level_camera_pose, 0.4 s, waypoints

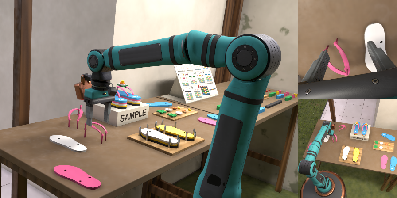R -143 422 1268, 1 100 1, -64 1 -76, 74. Camera 526, 3 25 97, 99 -11 0
R464605567501600501436501424074

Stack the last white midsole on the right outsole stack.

R444615561500600500435500424074
